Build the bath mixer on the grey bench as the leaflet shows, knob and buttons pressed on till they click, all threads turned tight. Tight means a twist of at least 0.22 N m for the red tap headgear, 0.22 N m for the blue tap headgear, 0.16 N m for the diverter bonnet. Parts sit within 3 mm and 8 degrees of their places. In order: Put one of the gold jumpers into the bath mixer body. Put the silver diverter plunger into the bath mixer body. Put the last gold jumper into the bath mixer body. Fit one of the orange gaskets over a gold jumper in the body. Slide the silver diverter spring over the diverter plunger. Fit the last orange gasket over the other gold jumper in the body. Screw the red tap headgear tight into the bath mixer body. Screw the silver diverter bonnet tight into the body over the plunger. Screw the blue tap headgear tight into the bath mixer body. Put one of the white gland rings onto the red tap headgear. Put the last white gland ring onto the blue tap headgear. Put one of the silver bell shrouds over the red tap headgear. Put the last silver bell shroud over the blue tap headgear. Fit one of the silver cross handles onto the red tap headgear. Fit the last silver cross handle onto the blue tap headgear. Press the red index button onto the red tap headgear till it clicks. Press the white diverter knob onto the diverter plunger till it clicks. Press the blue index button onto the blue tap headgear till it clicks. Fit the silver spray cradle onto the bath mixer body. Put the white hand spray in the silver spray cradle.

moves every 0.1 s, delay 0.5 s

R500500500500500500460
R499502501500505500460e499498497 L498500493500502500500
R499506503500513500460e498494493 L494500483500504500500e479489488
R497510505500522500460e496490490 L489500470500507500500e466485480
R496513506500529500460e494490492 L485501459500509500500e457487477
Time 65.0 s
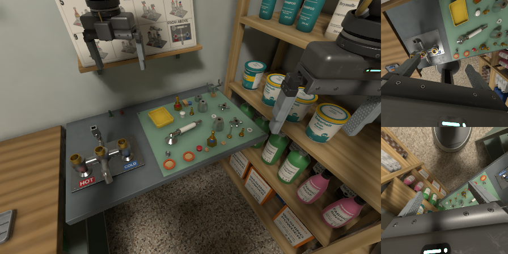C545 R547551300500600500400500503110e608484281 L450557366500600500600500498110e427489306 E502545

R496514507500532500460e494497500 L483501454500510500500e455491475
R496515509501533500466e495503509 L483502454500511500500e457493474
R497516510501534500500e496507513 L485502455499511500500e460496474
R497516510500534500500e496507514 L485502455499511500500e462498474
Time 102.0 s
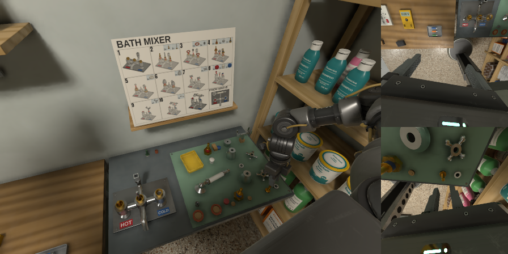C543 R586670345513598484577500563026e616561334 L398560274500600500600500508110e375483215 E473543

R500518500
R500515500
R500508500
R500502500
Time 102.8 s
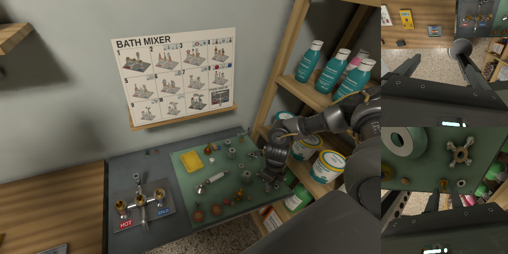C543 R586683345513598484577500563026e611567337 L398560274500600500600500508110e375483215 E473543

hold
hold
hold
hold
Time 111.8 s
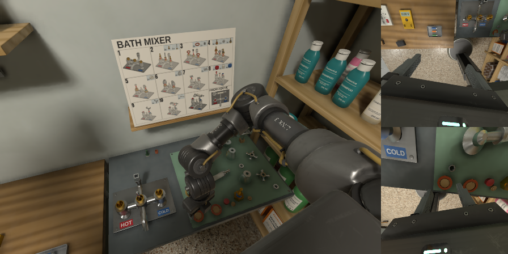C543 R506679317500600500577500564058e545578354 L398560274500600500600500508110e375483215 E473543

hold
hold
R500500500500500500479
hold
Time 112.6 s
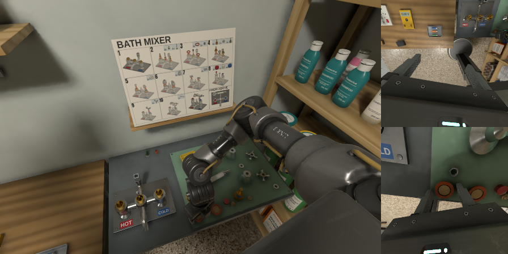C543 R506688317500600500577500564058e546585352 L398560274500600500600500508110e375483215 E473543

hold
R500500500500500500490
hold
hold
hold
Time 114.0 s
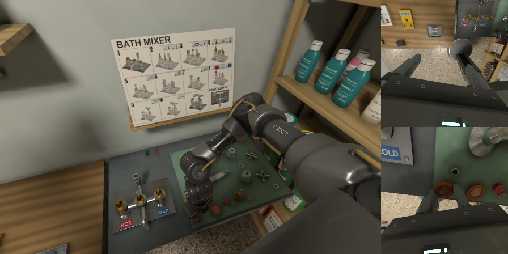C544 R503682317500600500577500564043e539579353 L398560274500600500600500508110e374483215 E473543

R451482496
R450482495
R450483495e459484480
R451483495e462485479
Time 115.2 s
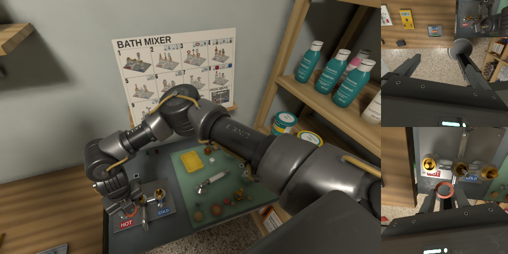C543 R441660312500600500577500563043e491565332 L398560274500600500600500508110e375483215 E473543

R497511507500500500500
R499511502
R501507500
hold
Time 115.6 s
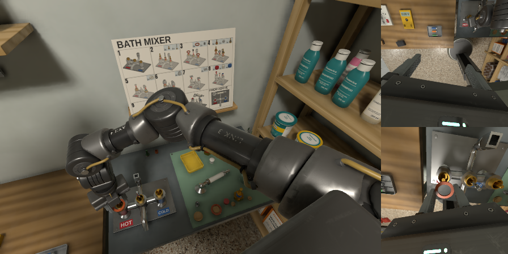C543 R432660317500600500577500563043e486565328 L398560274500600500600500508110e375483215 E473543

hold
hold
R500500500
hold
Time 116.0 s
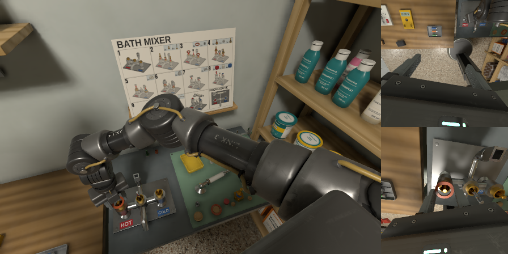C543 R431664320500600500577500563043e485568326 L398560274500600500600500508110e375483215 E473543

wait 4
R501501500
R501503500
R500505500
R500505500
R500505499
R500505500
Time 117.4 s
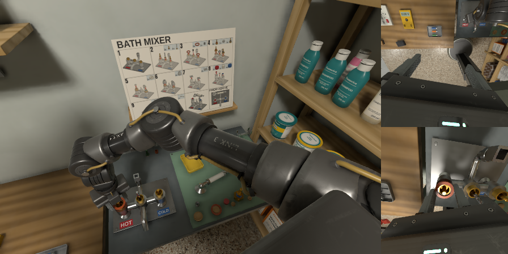C543 R431667320500600500578500563043e485569326 L398560274500600500600500508110e375483215 E473543

R501505500
R500505500
R500504500
R500500500
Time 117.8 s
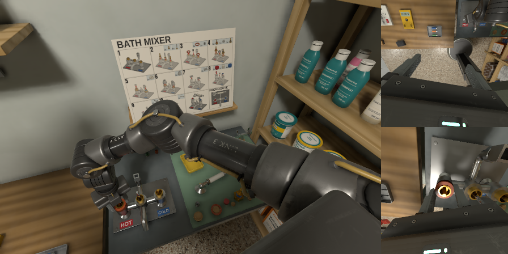C543 R431669320500600500578500563043e485571325 L398560274500600500600500508110e375483215 E473543

hold
hold
hold
hold
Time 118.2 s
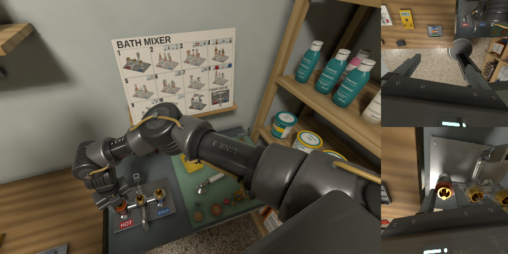C543 R431671320500600500577500563043e485572325 L398560274500600500600500508110e375483215 E473543

hold
R500500500500500500516
hold
hold
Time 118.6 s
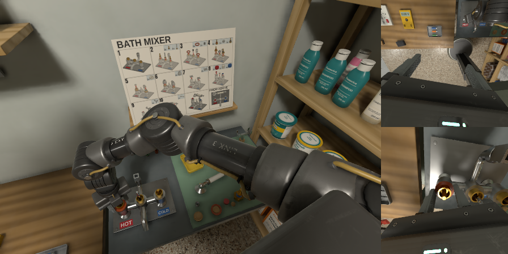C543 R431671320500600500578500563043e485572324 L398560274500600500600500508110e375483215 E473543

R501499499
hold
R503494493
R508487483
R521482480
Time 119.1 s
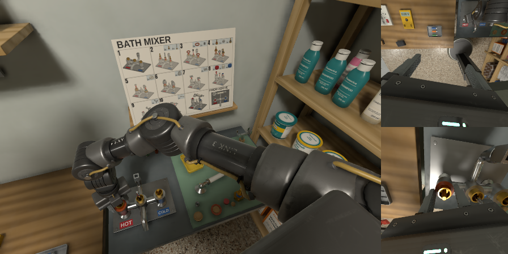C543 R431671320500600500578500563059e485572324 L398560274500600500600500508110e375483215 E473543

R536482483500500500474
R548488492
R554494501
R555498506
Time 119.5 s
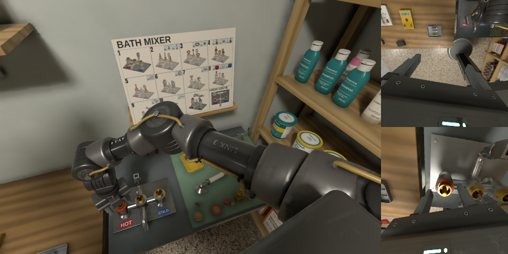C543 R433668316500600500577500563059e486570326 L398560274500600500600500508110e375483215 E473543

R556499507
R556499507
R555498506e543496521
R554498506e542494518
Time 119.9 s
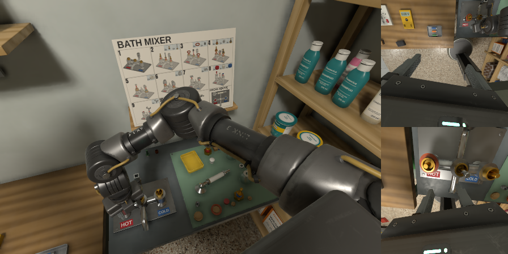C543 R454662313499600501577500563034e499568339 L398560274500600500600500508110e375483215 E473543

R554498506
R554501508
R552504510
R543513516
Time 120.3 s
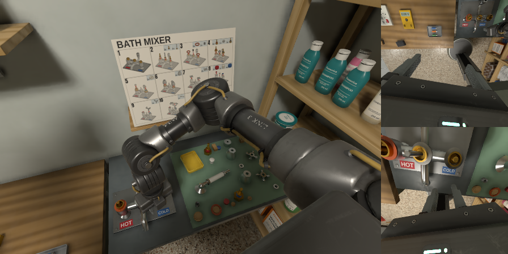C543 R475662315499600500578500563033e518567349 L398560274500600500600500508110e375483215 E473543

R529524523
R515527523
R503522518
R498513511
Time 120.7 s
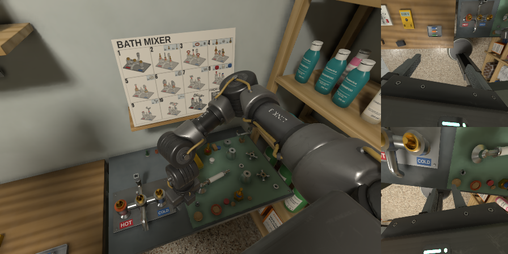C543 R498662319500600500578500563033e539567355 L398560274500600500600500508110e375483215 E473543

R498505504
hold
hold
hold
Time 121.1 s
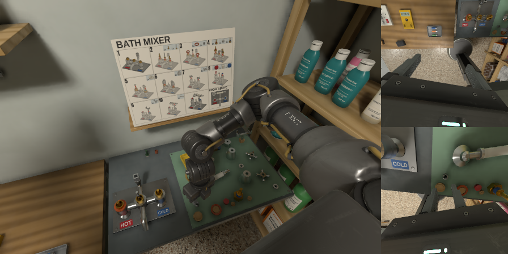C544 R505673329500600500578500563033e551573355 L398560274500600500600500508110e375483215 E473543

hold
hold
hold
hold
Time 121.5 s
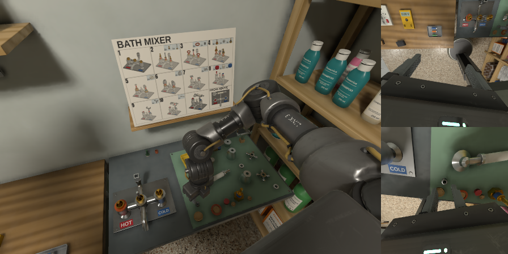C543 R505673329500600500578500563033e551574355 L398560274500600500600500508110e375483215 E473543

hold
R500510500500499500500
R500520500
R500523500
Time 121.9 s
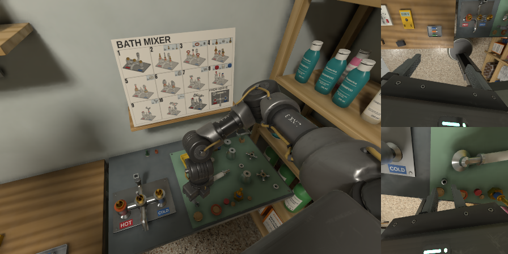C543 R505673329500600500578500563033e551573355 L398560274500600500600500508110e375483215 E473543

R500521500e497512496
R500518499
R500515499
R500509500
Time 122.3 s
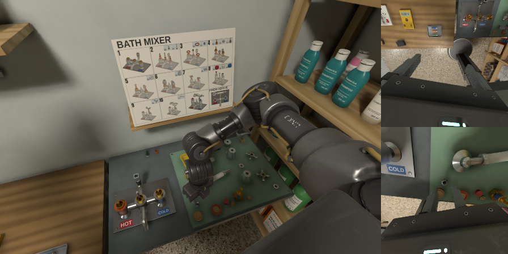C543 R505679329500600500577500564033e551577355 L398560274500600500600500508110e375483215 E473543

hold
hold
R500499500500500500477
hold
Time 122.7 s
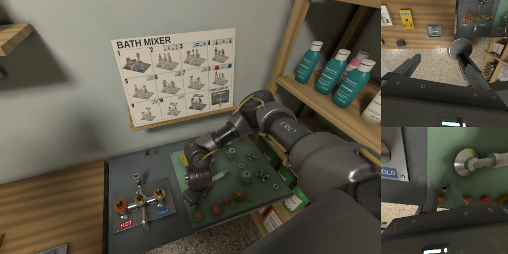C543 R505686329500600500577500564033e550582353 L398560274500600500600500508110e375483215 E473543

hold
hold
hold
hold
hold
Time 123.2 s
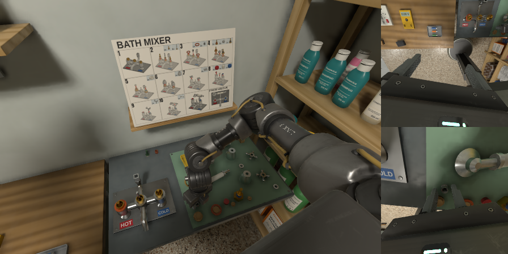C543 R505686329500600500577500564032e550582353 L398560274500600500600500508110e375483215 E473543

hold
R491491498
R480481495
R468473492
R459469490
R455467490
R456468489
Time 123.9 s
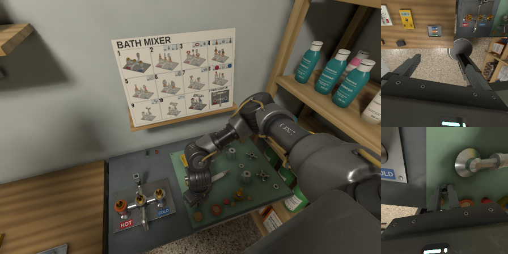C543 R505686329500600500577500564018e549581353 L398560274500600500600500508110e375483215 E473543

R456468489e457477493
R455467490e457473491
R456467490e457467488
R457468490e461468486
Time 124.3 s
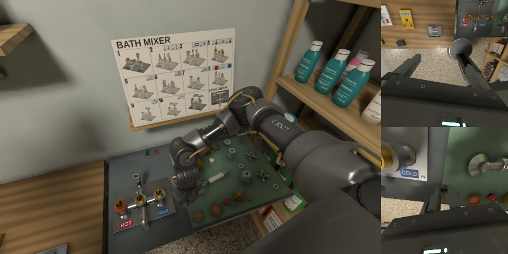C543 R490674325500600500577500564018e534575353 L398560274500600500600500508110e375483215 E473543

R460473494e468476486
R466479498e474483487
R473487506e482489490
R480493514e487487493
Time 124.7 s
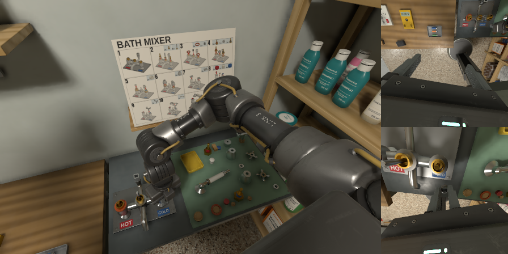C543 R471660321500600500577500564018e515563349 L398560274500600500600500508110e375483215 E473543

R487500517e492490495
R490502517e494492497
R495503510e498500499
Re500501501
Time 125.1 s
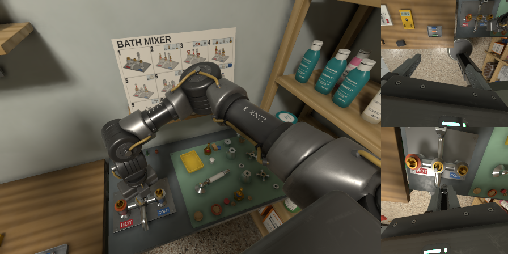C543 R454649320501600500577500564018e504554343 L398560274500600500600500508110e375483215 E473543

hold
R501500500500501500500
hold
hold
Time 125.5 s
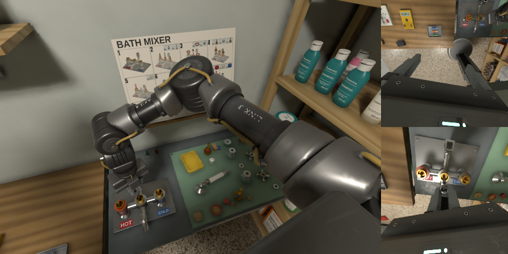C543 R449649325500600500577500564018e501552341 L398560274500600500600500508110e375483215 E473543

hold
hold
hold
hold
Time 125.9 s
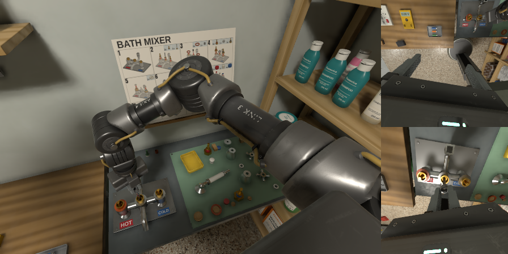C543 R449649326500600500577500563018e501552341 L398560274500600500600500508110e375483215 E473543

R500501499
R500503499
R500505500
R500505500
R500505500
R500505500
R500505500
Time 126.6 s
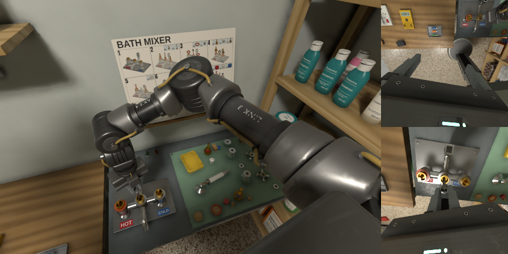C543 R449649326500600500577500563018e501552341 L398560274500600500600500508110e375483215 E473543

R500506500
R500506500
R501505500
R501505500
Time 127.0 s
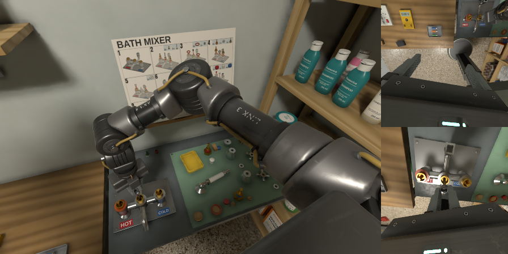C543 R449652326500600500577500563018e500554341 L398560274500600500600500508110e375483215 E473543

R500505500
R500506500
R500505500
R500505500
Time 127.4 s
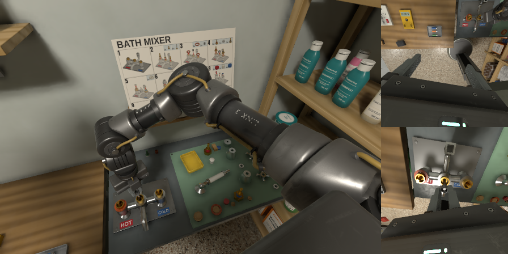C543 R449655326500600500577500563018e500556341 L398560274500600500600500508110e375483215 E473543

R500506500
R500506500
R500505500
R500505500
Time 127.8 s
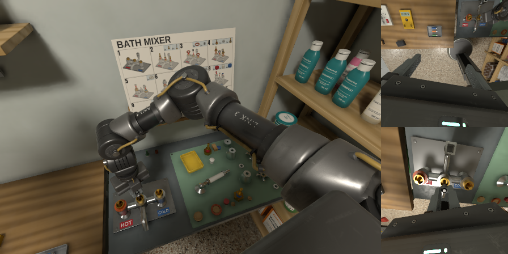C543 R449657326500600500577500563018e500558341 L398560274500600500600500508110e375483215 E473543

R501506499
R501505499
R500505500
R500505500
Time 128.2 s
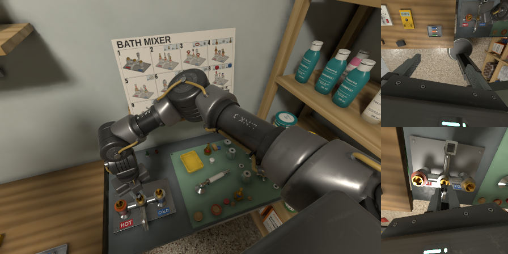C543 R449659326500600500577500563018e500559340 L398560274500600500600500508110e375483215 E473543

R500506500
R500506500
R500505500
R500505500
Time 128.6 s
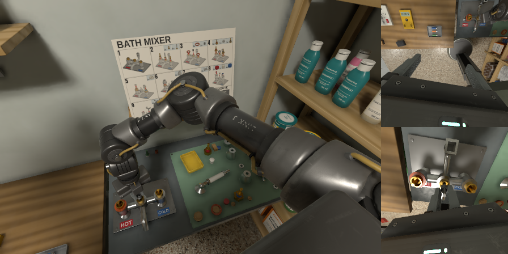C543 R449662326500600500577500563018e499561340 L398560274500600500600500508110e375483215 E473543

R500505500
R500504500
hold
hold
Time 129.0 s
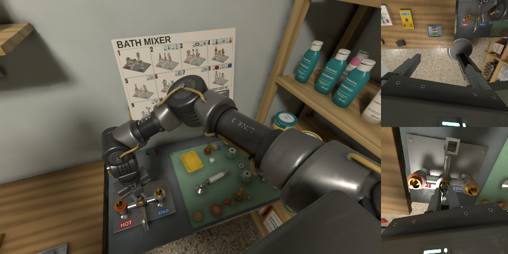C543 R449664326500600500577500563018e499563339 L398560274500600500600500508110e375483215 E473543

R501500500
hold
hold
R500500500500500500515
